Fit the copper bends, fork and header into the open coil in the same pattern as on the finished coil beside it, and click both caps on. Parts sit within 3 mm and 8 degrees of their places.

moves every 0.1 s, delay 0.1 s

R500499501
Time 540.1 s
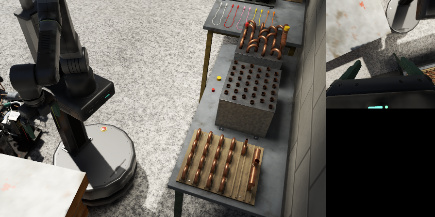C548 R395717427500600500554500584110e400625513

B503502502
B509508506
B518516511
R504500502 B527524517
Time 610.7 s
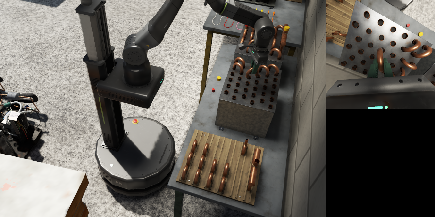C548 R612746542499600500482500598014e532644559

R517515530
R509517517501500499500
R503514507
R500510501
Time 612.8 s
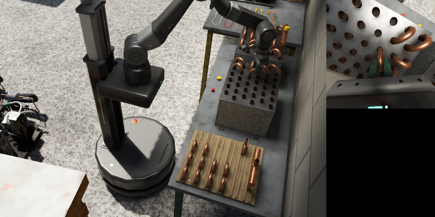C548 R617758551500600500482500598014e539650563

R499508500
R498505500
hold
hold
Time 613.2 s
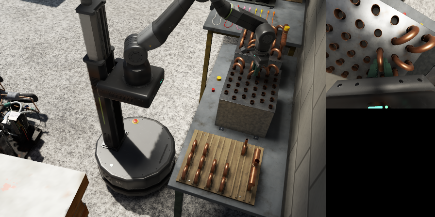C548 R617761551500600500482500598014e540651563

R498501500500500500516
hold
hold
hold
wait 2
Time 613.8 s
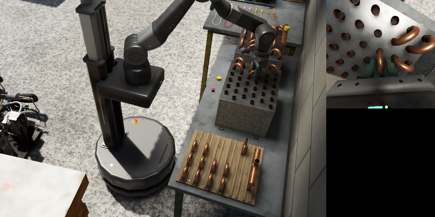C548 R617761551500600500482500598030e540651563

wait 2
R499493499
R499486499
R499480499
R496477497
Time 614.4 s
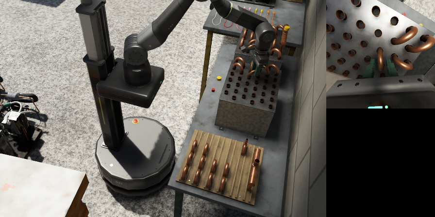C548 R617758551500600500482500598030e538649563

R488478486
R479484475500499500500
R472492466500493500500
R468498460500486500500
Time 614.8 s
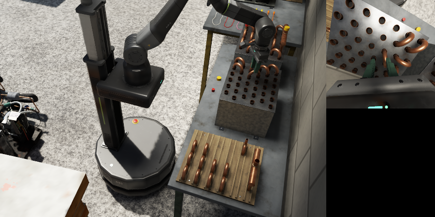C548 R612750545500600500481500598030e533645560

R466502457500483500500
R465505457500483500500
R465508458500484500500
R466510459500484500500
